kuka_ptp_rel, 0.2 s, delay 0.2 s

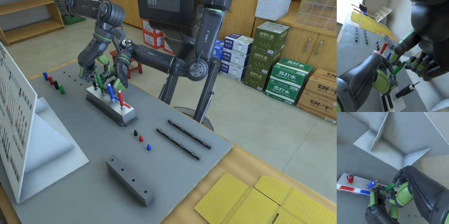R joints 82 12 -86 95 49 -102 104, 506 -8 940, -3 2 -100, 90 -43 -4, 8, tips 17 30 107, 18 63 108, 6 44 72, -10 40 63, -22 40 57. L joints 28 3 -65 99 -46 -97 150, 510 -4 898, 88 -27 -39, -30 -96 0, 0, tips 18 -36 107, 18 -56 109, 6 -46 62, -10 -43 56, -22 -42 51. Torso joints 411. Base. Camera 917 565 1361, -62 -42 -66, -54 84 -3

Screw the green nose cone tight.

R: PTP_REL {A1 0.04, A2 0.51, A3 -0.06, A4 0.65, A5 -0.05, A6 0.79, A7 -1.11}
R: GRIP(8.1)
L: GRIP(0.1)
